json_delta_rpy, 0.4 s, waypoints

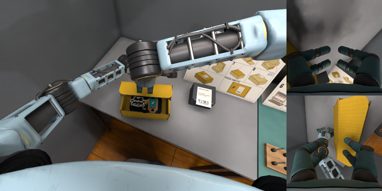R 428 26 1080, 50 0 -87, -87 0 -50, 46, tips 19 -31 131, 19 31 131, -19 31 131, -19 -31 131. L 630 42 852, 42 -37 -83, 89 0 45, 14, tips 19 15 109, 19 -15 109, -19 -16 109, -19 15 109. Base. Head 6 59. Camera 122 7 1467, 51 5 -86, 10 -99 0

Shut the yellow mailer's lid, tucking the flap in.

{"right": {"position": {"x": -9.9, "y": -1.0, "z": -50.0}, "index": {"index_x": 0.0, "index_y": 0.1, "index_z": -0.1}, "middle": {"middle_x": 0.0, "middle_y": 0.5, "middle_z": 0.7}, "ring": {"ring_x": 0.0, "ring_y": -0.1, "ring_z": -0.1}}, "left": {"position": {"x": -2.0, "y": -0.2, "z": 0.0}, "rotation": {"roll": 0.0, "pitch": 0.1, "yaw": -0.5}, "thumb": {"thumb_x": 0.0, "thumb_y": 0.1, "thumb_z": 0.1}, "index": {"index_x": 0.0, "index_y": -0.2, "index_z": 0.2}, "middle": {"middle_x": 0.0, "middle_y": -0.1, "middle_z": -0.1}, "ring": {"ring_x": 0.0, "ring_y": -0.1, "ring_z": 0.1}}, "base": {"forward": -0.1, "left": 0.1, "turn_left": 0.0}, "head": {"pan": 0.2, "tilt": -0.1}}
